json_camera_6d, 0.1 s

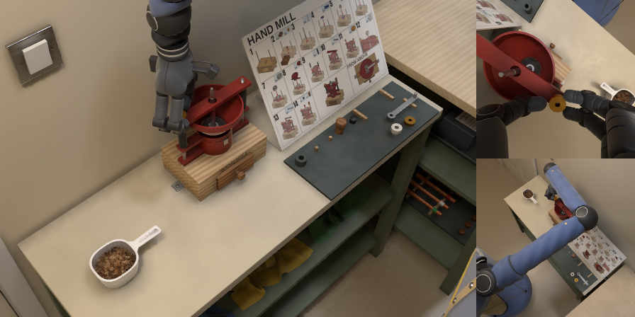R -120 -87 1202, 0 63 78, -27 75 -61, 26, tips 0 -26 158, 15 22 161, -15 23 160. Base. Camera 1095, 0 -63 -78
{"arm": {"position": [-0.120, -0.087, 1.202], "rotation": [0.964, 0.207, -0.167, -0.266, 0.749, -0.606], "gripper": 0.026, "thumb": [0.000, -0.026, 0.158], "index": [0.015, 0.022, 0.161], "middle": [-0.015, 0.023, 0.160]}, "base": [0.000, 0.000, 0.000]}

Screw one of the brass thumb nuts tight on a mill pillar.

{"arm": {"position": [-0.120, -0.087, 1.202], "rotation": [0.992, -0.096, 0.079, 0.124, 0.774, -0.621], "gripper": 0.027, "thumb": [0.000, -0.025, 0.157], "index": [0.015, 0.023, 0.160], "middle": [-0.015, 0.023, 0.160]}, "base": [0.000, 0.000, 0.000]}
